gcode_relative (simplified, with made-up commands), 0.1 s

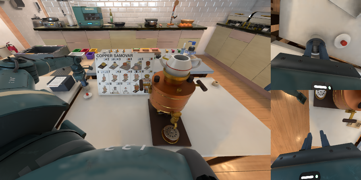R 420 -200 354, 0 0 -100, 69 72 0, 28. L 395 664 41, 0 0 -100, -74 -67 0, 23. Base. Head 29 43. Camera 102 40 508, 64 35 -68, 49 -87 0

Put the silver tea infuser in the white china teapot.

T2 G91 G1 X0.4 Y-1.0 Z9.8 A0.0 B0.0 C0.0 S25.1
